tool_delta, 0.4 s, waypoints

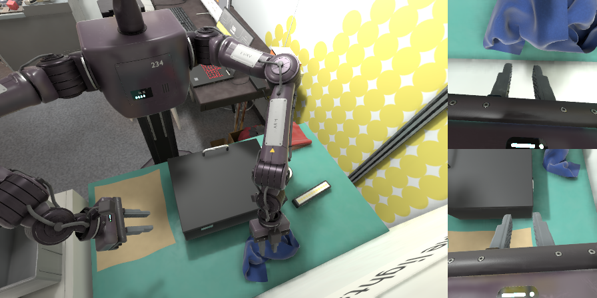R -174 597 178, 65 71 26, 37 0 -93, 30. L 182 741 139, 10 88 -46, 97 2 25, 30. Base. Camera 848, 5 82 58, 100 -6 0

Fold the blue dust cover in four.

R500500500500500500501 L490472580508491520500 B500500500
